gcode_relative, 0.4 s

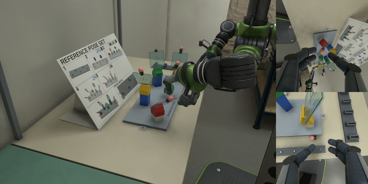R 351 -96 79, 51 7 -86, 28 -96 9, 32, tips 0 -25 145, 12 24 146, -12 24 146. L 224 440 194, 51 -33 -79, 86 25 45, 29, tips 0 24 145, 12 -22 147, -12 -23 147. Base. Camera -48 1041 550, 51 -72 -47, -82 -57 0

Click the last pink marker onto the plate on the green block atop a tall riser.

T1 G91 G1 X5.1 Y21.1 Z-19.0 A-2.5 B-4.8 C9.6 S32.3
T2 G91 G1 X0.0 Y0.0 Z0.0 A0.0 B0.0 C0.0 S29.3
